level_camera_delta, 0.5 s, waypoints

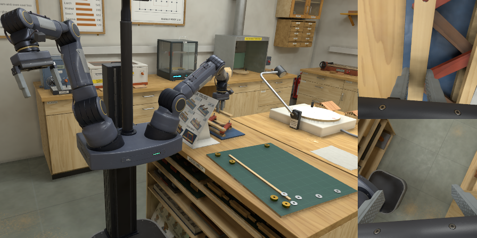R -422 234 893, 36 91 -20, -48 0 -88, 110. L 300 568 1839, 0 100 0, -85 0 -53, 25. Base. Camera 675, 1 33 94, 100 -4 0

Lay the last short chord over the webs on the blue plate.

R500500500500500500500 L500526500500501500489 B500500500
